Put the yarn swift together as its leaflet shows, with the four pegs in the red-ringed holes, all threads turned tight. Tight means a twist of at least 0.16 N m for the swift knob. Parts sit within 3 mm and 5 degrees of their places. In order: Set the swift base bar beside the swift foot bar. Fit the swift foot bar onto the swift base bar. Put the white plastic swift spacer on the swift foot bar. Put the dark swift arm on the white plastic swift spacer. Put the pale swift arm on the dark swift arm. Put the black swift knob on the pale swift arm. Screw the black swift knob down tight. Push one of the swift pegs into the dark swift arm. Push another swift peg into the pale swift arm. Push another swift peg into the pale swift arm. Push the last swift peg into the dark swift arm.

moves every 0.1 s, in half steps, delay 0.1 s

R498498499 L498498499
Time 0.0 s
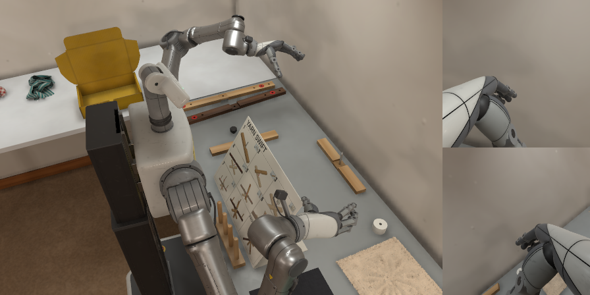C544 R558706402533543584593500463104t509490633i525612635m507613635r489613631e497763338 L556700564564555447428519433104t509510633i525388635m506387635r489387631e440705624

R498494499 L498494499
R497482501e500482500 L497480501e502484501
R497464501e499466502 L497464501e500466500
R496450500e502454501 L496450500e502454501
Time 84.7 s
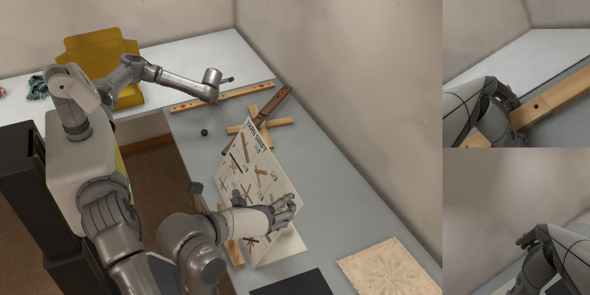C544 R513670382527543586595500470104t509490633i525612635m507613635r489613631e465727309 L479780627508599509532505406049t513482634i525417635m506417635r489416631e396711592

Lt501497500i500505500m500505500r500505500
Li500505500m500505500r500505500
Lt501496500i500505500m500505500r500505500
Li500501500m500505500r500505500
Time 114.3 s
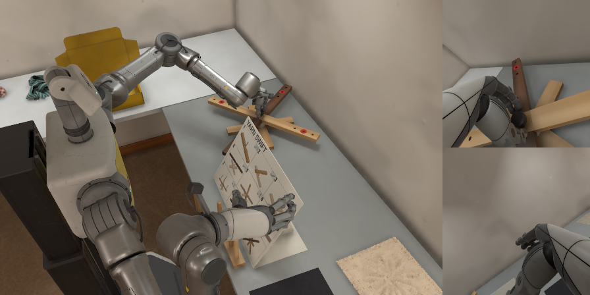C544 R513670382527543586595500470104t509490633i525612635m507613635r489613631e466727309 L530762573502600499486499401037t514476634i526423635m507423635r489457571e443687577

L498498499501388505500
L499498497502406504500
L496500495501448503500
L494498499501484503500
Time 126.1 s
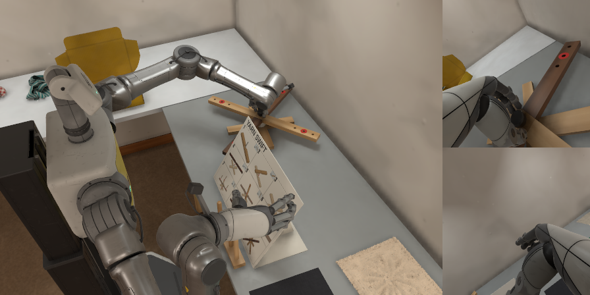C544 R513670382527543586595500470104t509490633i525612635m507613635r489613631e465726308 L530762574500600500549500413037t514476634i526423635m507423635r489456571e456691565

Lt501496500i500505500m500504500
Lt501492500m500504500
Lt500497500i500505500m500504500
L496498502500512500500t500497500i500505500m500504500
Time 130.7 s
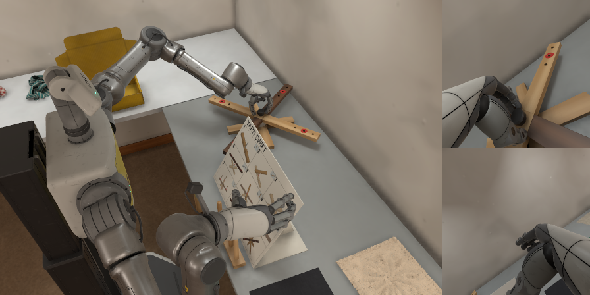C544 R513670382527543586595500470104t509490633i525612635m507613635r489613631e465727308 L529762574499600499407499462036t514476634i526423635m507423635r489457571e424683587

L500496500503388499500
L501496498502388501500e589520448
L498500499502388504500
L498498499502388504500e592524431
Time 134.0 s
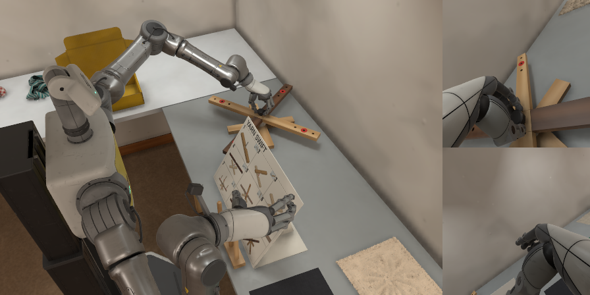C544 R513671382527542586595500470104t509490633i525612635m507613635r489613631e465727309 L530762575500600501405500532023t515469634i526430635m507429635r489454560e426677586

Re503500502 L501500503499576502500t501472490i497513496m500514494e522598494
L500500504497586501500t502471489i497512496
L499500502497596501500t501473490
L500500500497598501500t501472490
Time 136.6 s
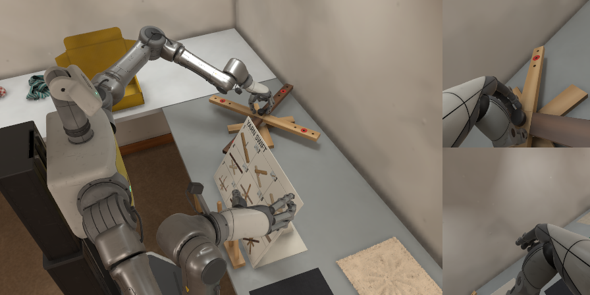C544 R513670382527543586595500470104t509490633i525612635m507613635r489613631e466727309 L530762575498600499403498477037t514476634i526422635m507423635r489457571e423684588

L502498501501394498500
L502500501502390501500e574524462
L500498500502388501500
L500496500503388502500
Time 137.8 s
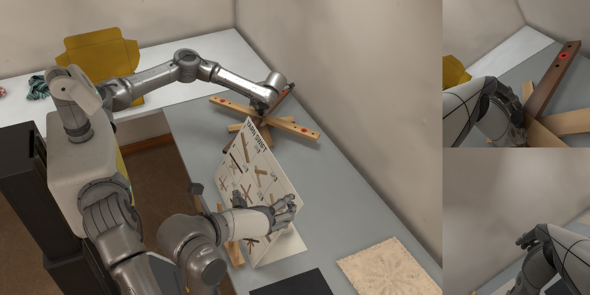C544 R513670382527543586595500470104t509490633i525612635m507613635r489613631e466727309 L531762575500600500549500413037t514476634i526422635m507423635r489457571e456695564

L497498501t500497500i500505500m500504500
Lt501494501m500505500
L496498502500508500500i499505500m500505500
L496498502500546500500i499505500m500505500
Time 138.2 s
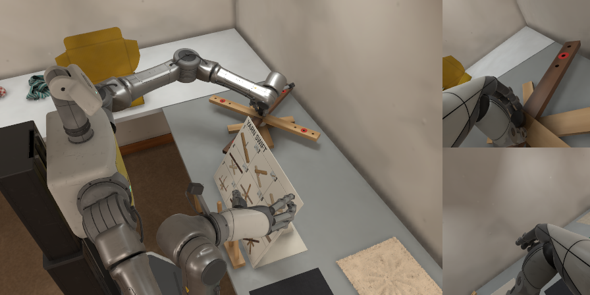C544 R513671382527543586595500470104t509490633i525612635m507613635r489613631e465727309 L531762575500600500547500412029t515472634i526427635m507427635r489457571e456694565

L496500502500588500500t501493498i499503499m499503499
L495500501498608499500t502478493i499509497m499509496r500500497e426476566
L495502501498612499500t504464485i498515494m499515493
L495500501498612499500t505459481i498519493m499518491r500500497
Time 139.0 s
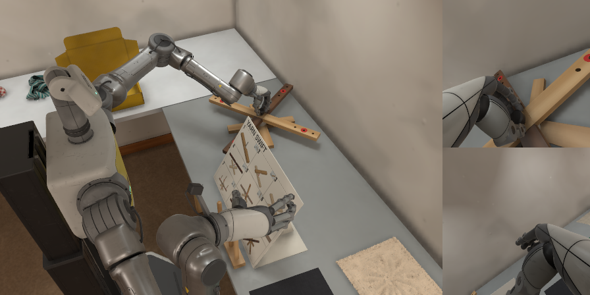C544 R513670382527542586595500470104t509490633i525612635m507613635r489613631e466727309 L530762575499600501418499443022t515469634i526431634m506429634r489457566e426686586

L496500507497596498500t503466486i497516495m500517494r500499497e480458507
L497500505498584499500t503468488i497514496m500515494r500499497e503450495
L498500508499570497500t502470488
L499500509498562499500t502473490i497513496m500514495r500499498
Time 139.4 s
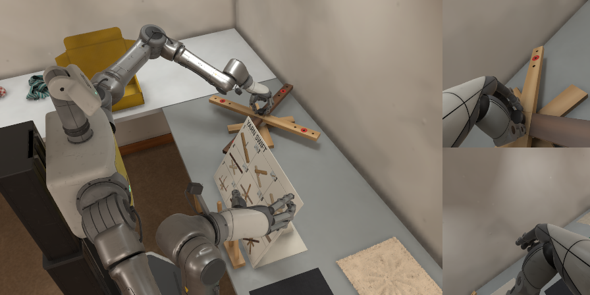C544 R513670382527542586595500470104t509490633i525612635m507613635r489613631e466727309 L530762575499600501400499507022t515469634i527431635m506429635r489455562e424677587

L499500506500560500500t501475491i497511496m500512495e516530496
L501502503500568500500t501476492m500512496r500498499e513582501
L498500503499578502500t501476492i498511497
L498500503497588501500t502472490i498512496m500512495
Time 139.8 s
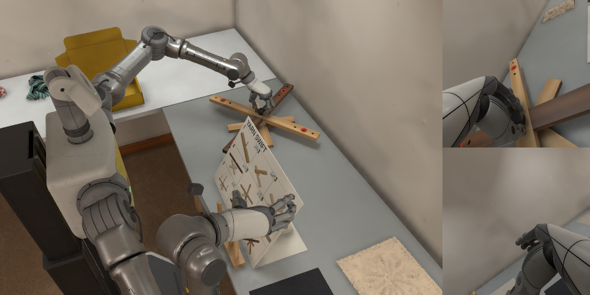C544 R513670382527543586595500470104t509490633i525612635m507613635r489613631e465727309 L530762576500600501415499552023t515469634i526431635m506429635r489454560e428688586

L499500502497600501500t502470489i498514496m500514494
L500500500499594502500t502470488i497515495m500515494
L499500497499558502500t502469488
L499500497499520502500t502469488
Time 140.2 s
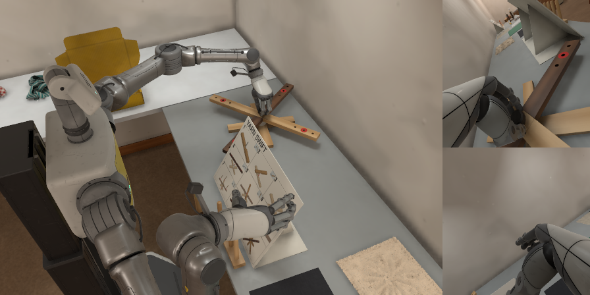C544 R513671382527543586595500470104t509490633i525612635m507613635r489613631e466727309 L530762576501600500464500593023t515469634i526431635m506429635r489453560e444696575

Lt502469488
Lt502469488
Lt501479493i498510497m500510496
Lt500495499i500502499m500503499
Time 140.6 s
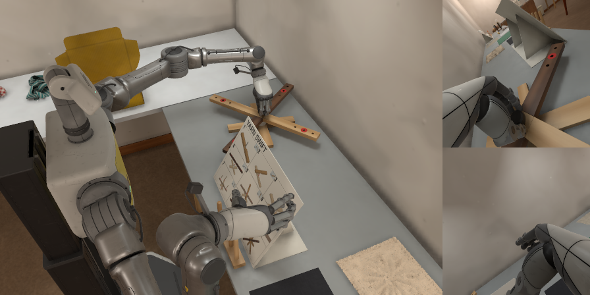C544 R513670382527543586595500470104t509490633i525612635m507613635r489613631e465727309 L530762576500600500467500595023t515469634i526431635m506429635r489453560e445696575

Lt500501500i500499500m500499500
L498498499
L498498499500486500500i500499500m500499500
L499498502500446500500t500499500i500499500m500499500e441486541
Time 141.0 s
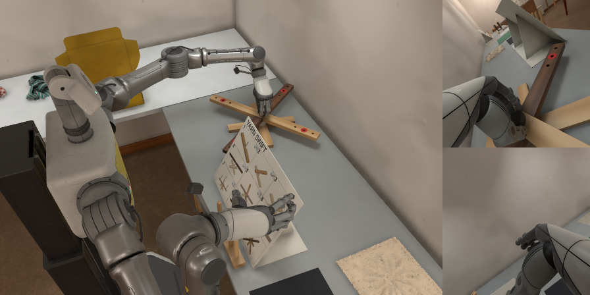C544 R513670382527543586595500470104t509490633i525612635m507613635r489613631e465727309 L531762576500600500466500594027t515472634i526429635m506428635r489453560e444696576

L496498502500412500500t500502499i500496500m500496500
L493496503501400498500t499505499i499494500m500495500r500502504
Re503500499 L495496501501404498500t499504500i499494500m500497500r500503507e437438535
L498498499500416496500i500497500r500503507
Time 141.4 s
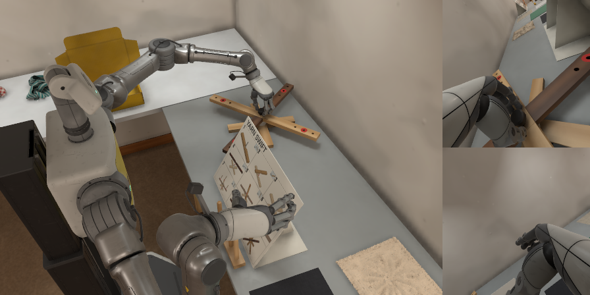C544 R513670382527542586595500470104t509490633i525612635m507613635r489613631e465727309 L530763577498600501418498557035t514475633i526424635m506424635r489455563e427687586

L498498499500428496500i500500501r500501506
L498498496499434497500i500501500r500500504
L498500496499430497500i500501500e479544511
L498500499499416497500
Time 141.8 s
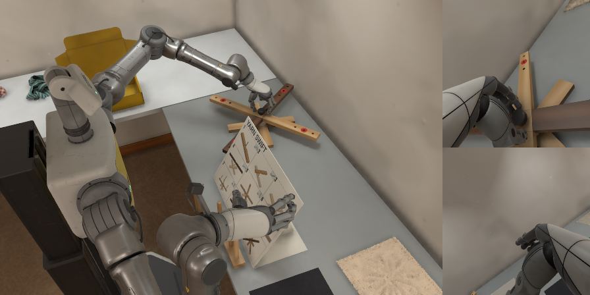C544 R513670382527543586595500470104t509490633i525612635m507613635r489613631e466727309 L530762576498600500400498507037t514476634i525423635m506423635r489456570e422684588

L498500503501404498500m500499500r500500501
L502496501502398497500
L501498498504410498500
L499498497503450499500
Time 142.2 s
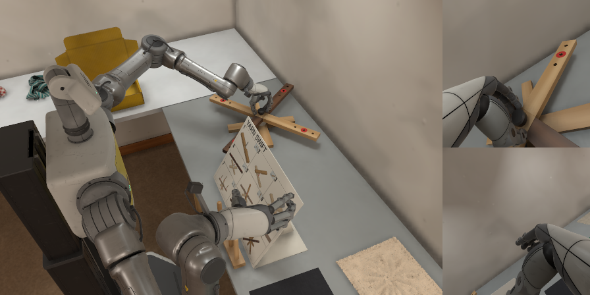C544 R513670382527543586595500470104t509490633i525612635m507613635r489613631e466727309 L530762576500600499419499441037t514476634i526423635m506423635r489456571e426693586

L498496499502484501500
hold
hold
Lt500498500i500502500m500502500
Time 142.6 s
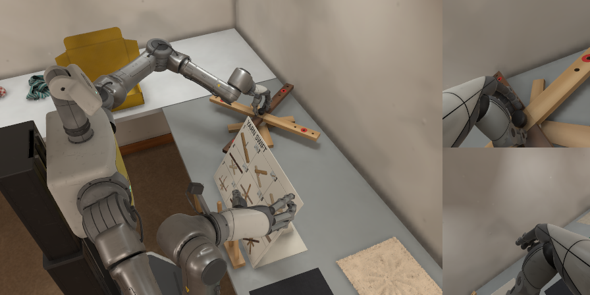C544 R513670382527543586595500470104t509490633i525612635m507613635r489613631e466727309 L530762576500600499428500430038t514476634i526423635m506422635r489456571e428694586

Lt501494500i500505500m500505500
L499500502500502500500t501496500m500508500
L497500501500510500500t501496500i500505500m500504500
L497500501500544500500t500501500i500505500m500504500
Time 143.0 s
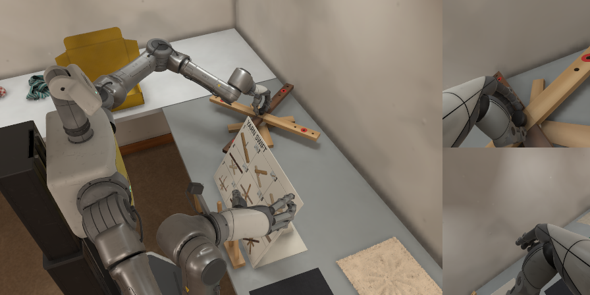C544 R513670382527543586595500470104t509490633i525612635m507613635r489613631e466727309 L531762576500600500427500431028t515473634i526427635m506429635r489456571e427693586

L496500502500582500500t500493498i499503499m500502499r500500499
L496500502498596499500t502476493i498510497m500510496r500500497
Re503500502 L495500501498592499500t504463485i497518493m500516492e487460506
L496498502498584499500t504462483i497521492m500518491r500500497
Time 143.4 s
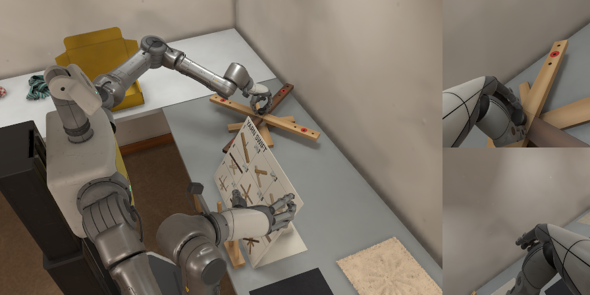C544 R513670382527543586595500470104t509490633i525612635m507613635r489613631e466727309 L530763576499600500404499473024t515470633i525429635m506430634r489456570e422691588

L498498503498576499500t504462483i497523491m499520491r500500497
L499496502499570497500t504463484i497523492m499519492r500500497
Re502500501 L499496502501574498500t504463484r500500497e525548489
L499498502500584500500t503464484i497522492m500518492r500499497e537580480
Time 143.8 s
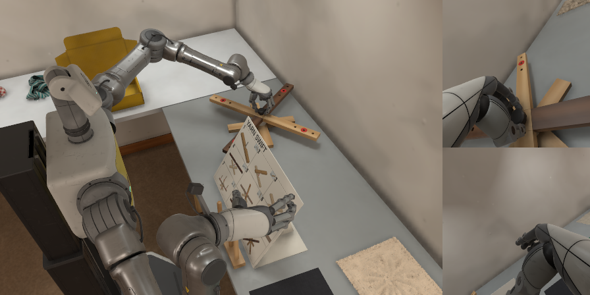C544 R513671382527542586595500470104t509490633i525612635m507613635r489613631e466727309 L531763577500600501407500536022t515468633i525429635m506431634r489456566e424688587

Re494498494 L496498502497592501500t503466486i498520493m500516493r500499497
L497498501497600501500t502469488i498519494m500515494r500499497
L498498499499596502500t502472489i497518494m499514494
L497498498499560502500t501473490i497516495m499514494r500499498
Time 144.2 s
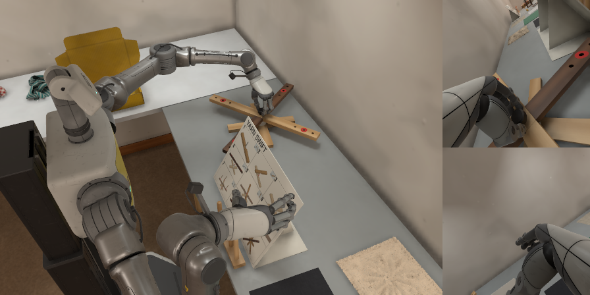C544 R513670382527543586595500470104t509490633i525612635m507613635r489613631e465726308 L531763577501600500451501587023t516468633i527429635m507430635r489455562e441699577

L494498499499522502500t501476492i497516495m499513495
Lt501476492m500512495r500499499
Lt501476492i497515495
Lt500483495i498511497m500509497
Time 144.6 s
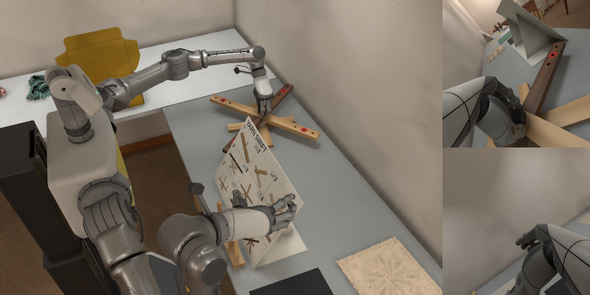C544 R513670382527543586595500470104t509490633i525612635m507613635r489613631e465726308 L531763577501600499467501595023t515469633i526429635m506431635r489454560e445699574

Lt500495499i500503499m500503499
Lt500500499i501500500m500499500
L495496501t500500499i500499500
L495494501502488501500t500501500
L496494502502450501500i500499500m500500499
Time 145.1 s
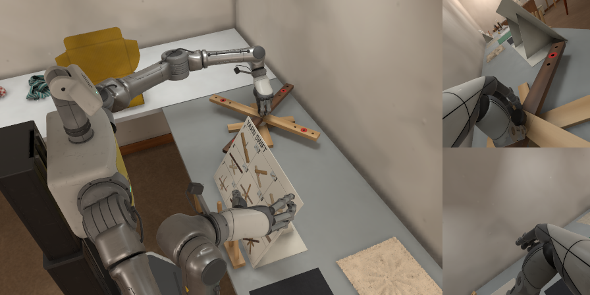C544 R513671382527543586595500470104t509490633i525612635m507613635r489613631e465726308 L531762577500600500466501594027t515470633i526426636m506428635r489454560e444699575

L496496502502414501500t499503500i500497499m500497499e409482560
L495496501498402499500t499505500i500495499m500494500r500502504
L494498499499404497500i499496500m501494501r500503507
L497500498499410497500t500502501m501497501r500503507
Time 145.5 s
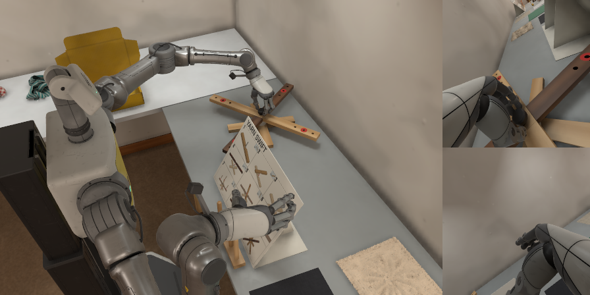C544 R513670382527542586595500470104t509490633i525612635m507613635r489613631e465727308 L530762577498600501419498559035t515474633i526422635m506424635r489455562e426693586

L499498495498418496500i499501500m501500500r500501506
L497498493499422497500i500502500r500500504
L496498495501418498500i500502500r500499503
L498500496500410496500
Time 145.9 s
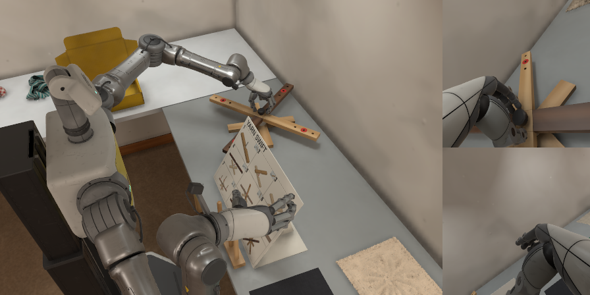C544 R513670382527543586595500470104t509490633i525612635m507613635r489613631e465726308 L530762577498600500400498502037t514476634i526422635m507423635r489457570e420691589

L501498498500402496500
L501500498501396498500
L501498498503392499500
L499498497503390499500e579532456
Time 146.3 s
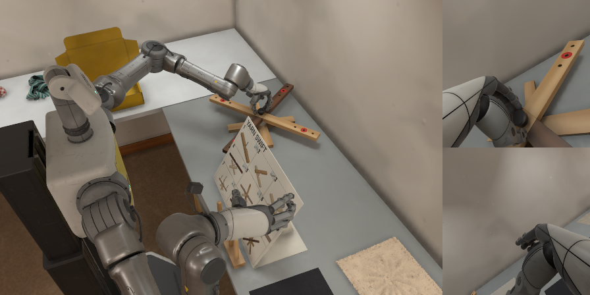C544 R513670382527543586595500470104t509490633i525612635m507613635r489613631e465726308 L530762576500600498424499435036t514476634i526423635m507423635r489456571e427699585

L501496498502390501500
L501498498503390502500e594524435
L499498497503390502500
L498498499502390504500e594512421
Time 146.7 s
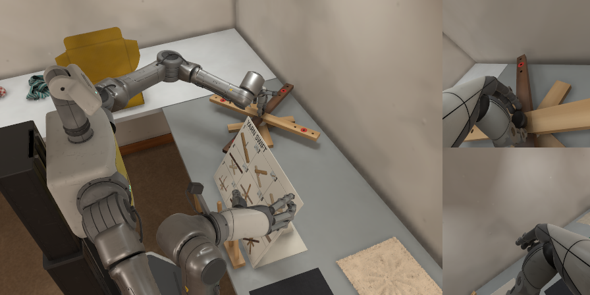C544 R513670382527543586595500470104t509490633i525612635m507613635r489613631e465726308 L531762577501600499495499400036t514476634i526423635m507423635r489456571e445704573

L497498498501420503500e572490441
L497496498503462502500
hold
hold
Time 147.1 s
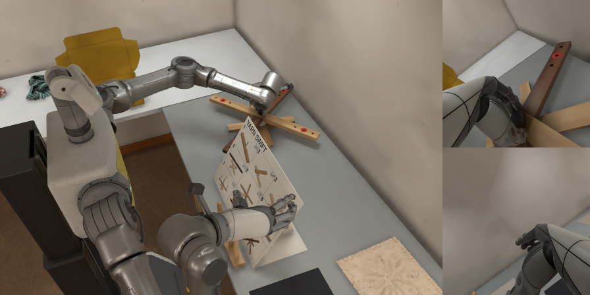C544 R513671382527543586595500470104t509490633i525612635m507613635r489613631e465726308 L531762576500600500541500409036t514475634i526423635m507423635r489456571e453703566

Lt500499500
Lt501496500i500504500m500503500
Lt501495500i500507500m500507500e507488497
Lt501495500m500510500
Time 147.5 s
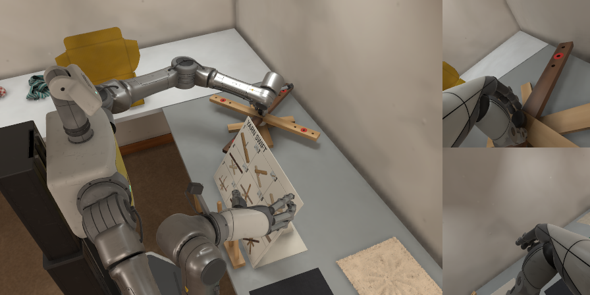C544 R513671382527543586595500470104t509490633i525612635m507613635r489613631e465726308 L531762576500600500541500409032t515473634i526425635m507425635r489456571e453702566

Lt500501500i500505500m500505500e504486498
L496498502498502499500t500499500i500501500m500501500
Lt502482495i499507498m499507497r500500499
L497502501t504466488i498514495m499514493r500500497
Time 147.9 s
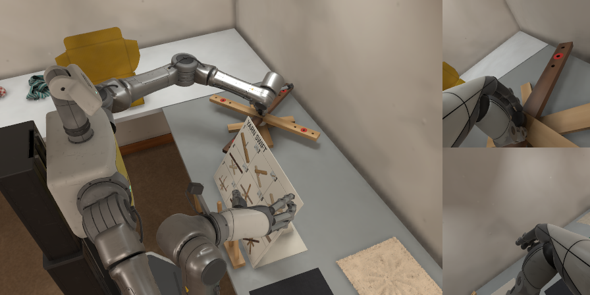C544 R513670382527543586595500470104t509490633i525612635m507613635r489613631e465726308 L531762576500600500540500408027t515473635i526430635m507429636r489456571e453700567

L497506501500508500500t505456480i497519492m499520490
L499504502500542500500t505458481i497519493r500500497
L498504503500578500500t505458481i497520493r500500497
L496504502498596499500t505459481r500500497
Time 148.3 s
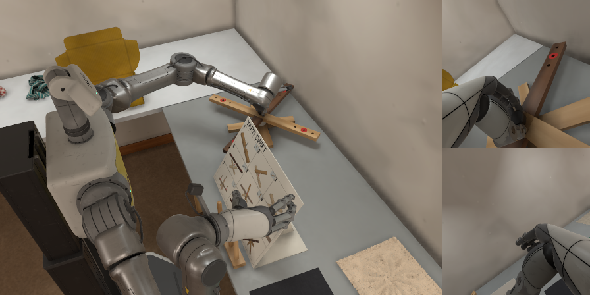C544 R513671382527542586595500470104t509490633i525612635m507613635r489613631e465726308 L531762576500600500528500404023t515470634i525431635m506430635r489456568e451700569

L495504504498602499500t505459481r500500497
L495504504500602500500t505459481r500499497
L496504502500596500500t504460482r500499497
L496504502498560499500t504461483i497519493m500519492r500499497
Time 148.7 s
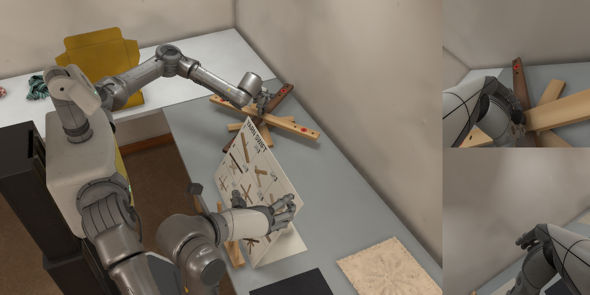C544 R513670382527542586595500470104t509490633i525612635m507613635r489613631e465726308 L531762576499600500449500414023t515469634i525431635m506431635r489456563e432696583

L496504502499522497500t504461483r500499498
L498504503t504462483m499518492
Lt504462484r500498499
L498504503498506499500t503463484i498518493
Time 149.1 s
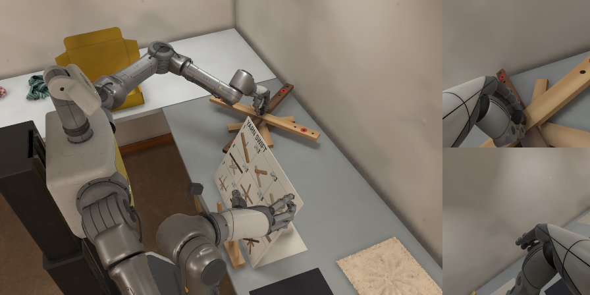C544 R513671382527542586595500470104t509490633i525612635m507613635r489613631e465726308 L531762576500600500434501424023t515470634i525431635m506430635r489454561e429696584

L497506505499530502500t503463484e483490509
L497506505500550500500t503463484
L495506504500538500500t503462484
Lt503461483
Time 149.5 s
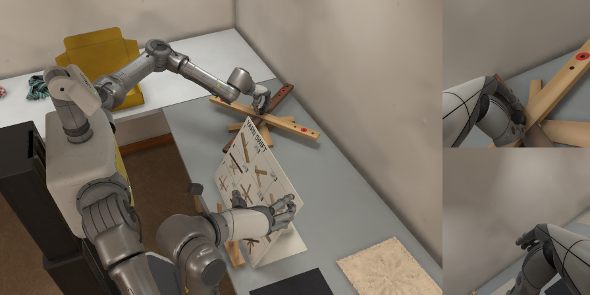C544 R513670382527542586595500470104t509490633i525612635m507613635r489613631e465726308 L531762576500600500419500442023t515470634i526431635m506431635r489453560e425694587

Lt503462483i497519493
Lt503461483
L498506503500506500500t503461483
L498506503500530500500t503461483
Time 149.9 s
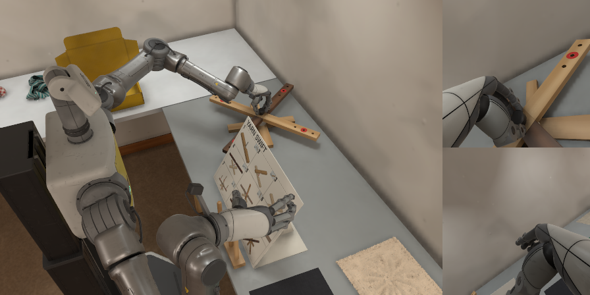C544 R513671382527542586595500470104t509490633i525612635m507613635r489613631e465726308 L531762576500600500417500444022t515469634i526431635m505431635r489453560e425694587

L497508505498550499500t503461483
L497508505498538499500t503461483
L497508505500516500500t503461483
Lt502461483
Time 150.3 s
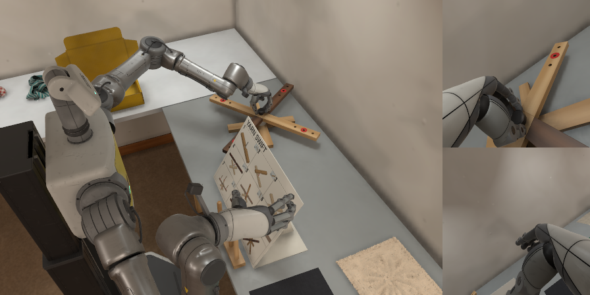C544 R513670382527542586595500470104t509490633i525612635m507613635r489613631e465726308 L531762576500600500406500467022t515470634i526431635m505431635r489453560e422692588

Lt502461483
L497508505500504500500t502461483
L497508505500528500500t502461483
L497510505500550500500t502461483e499478502
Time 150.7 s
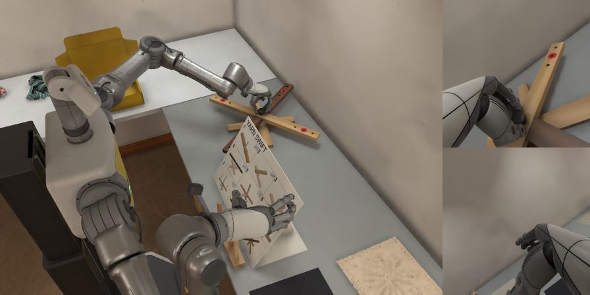C544 R513670382527542586595500470104t509490633i525612635m507613635r489613631e465726308 L531763576500600500404500471022t515469634i526431635m505431635r489453560e421691589

L497508505500538500500t502461483
Lt502461483
L497508505500504500500t502461483
Lt502461483
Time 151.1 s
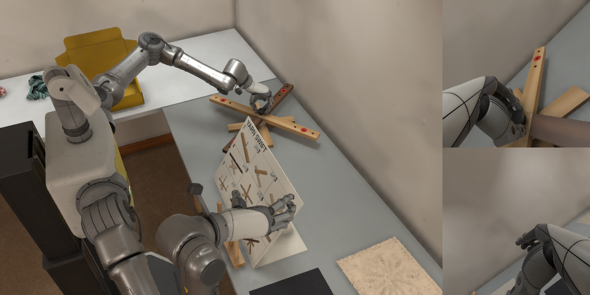C544 R513671382527542586595500470104t509490633i525612635m507613635r489613631e465726308 L531762576500600500400500493022t515469634i526431635m505431635r489453560e421688589

Lt502461483
L497508505499504502500t501461483
L497510505499528502500t501461483
L497510505500550500500t501461483
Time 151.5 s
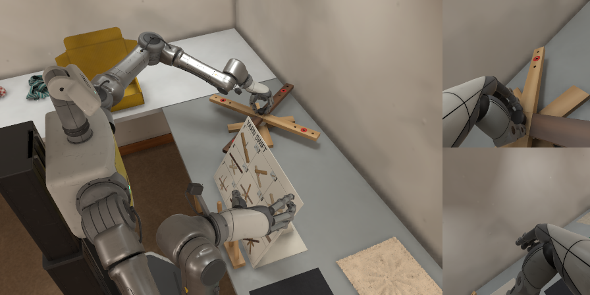C544 R513670382527542586595500470104t509490633i525612635m507613635r489613631e465726308 L531763576500600500400500497022t515469634i526431635m505431635r489453560e421687588

L497508505500538500500t501461483
L498508503500516500500t501461483
Lt501461483
Lt501461483
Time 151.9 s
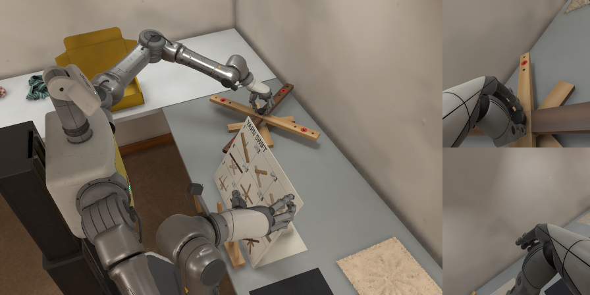C544 R513670382527542586595500470104t509490633i525612635m507613635r489613631e465726308 L531763576500600500402501519022t515469634i526431635m505431635r489453560e422685588

L497510505500504500500t501461483
L497510505502528501500t501461483
L497510505501550503500t501461483
L498510503499540502500t500461483i497520493m501518492
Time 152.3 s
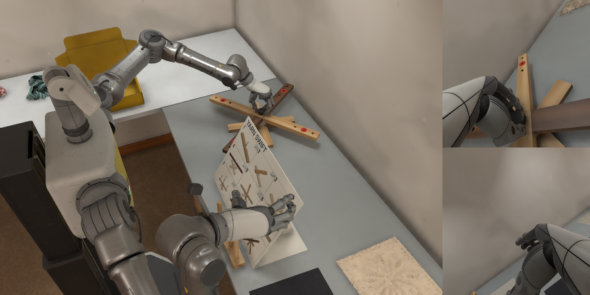C544 R513670382527542586595500470104t509490633i525612635m507613635r489613631e465726308 L531763576500600501405500532022t515469634i525430635m505431635r489453560e424686587

L498510503498518499500t500461483
Lt500461483
Lt500461483
L496510502499506502500t500462483m498518492
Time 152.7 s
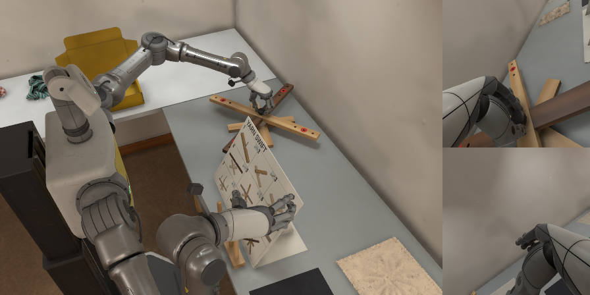C544 R513670382527542586595500470104t509490633i525612635m507613635r489613631e465726308 L531763576501600500410501543023t515469634i526430635m508430635r489453560e425687587

L497510505501530503500t500462484
L497510505502552501500t500463484i497519493
L498510503500542500500t500463484
L498510503t500462484i498520493
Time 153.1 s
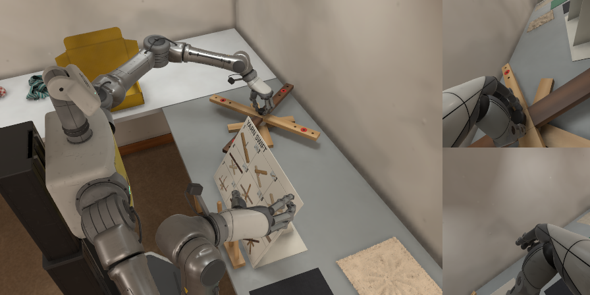C544 R513670382527542586595500470104t509490633i525612635m507613635r489613631e465726308 L531763576500600500422500563023t515469634i525430635m506431635r489453560e429692585

Lt500461483i498521492m500518492
Lt500461482i498522492m500519492
L496510502500508500500t500461483
L498510503500532500500t500461483
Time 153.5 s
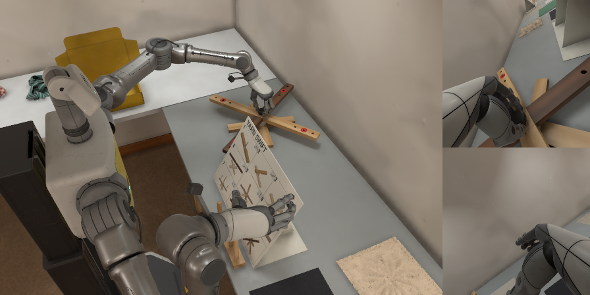C544 R513670382527542586595500470104t509490633i525612635m507613635r489613631e465726308 L531763576501600500424501566022t515469634i527430635m505431634r489453560e429692585

L498510503500554500500t499462483m501518492
L499508502499542502500t499463484
L496508500501518503500t499463484i495521492m501515493
Lt499464485m500513495
